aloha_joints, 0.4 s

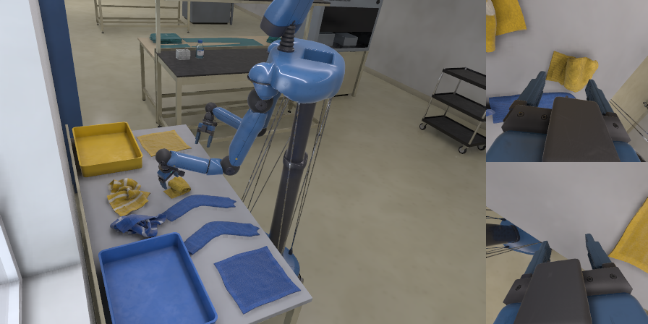R joints 8 3 102 26 -104 -85, 458 -175 926, 5 42 -90, 99 -12 0, 70. L joints 16 10 91 24 -105 -30, 489 242 916, 3 -41 -91, -34 -86 38, 80. Torso joints 782. Base. Camera -136 1656 2045, 15 -83 -54, -96 -24 11
[0.285, 0.180, 1.583, 0.427, -1.834, -0.529, 0.85, 0.145, 0.046, 1.777, 0.454, -1.809, -1.486, 0.74, 0.782, 0.000, 0.000, 0.000]

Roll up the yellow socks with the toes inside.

[0.252, 0.153, 1.628, 0.390, -1.819, -0.521, 0.85, 0.146, 0.045, 1.777, 0.455, -1.809, -1.487, 0.74, 0.782, 0.000, 0.000, 0.000]
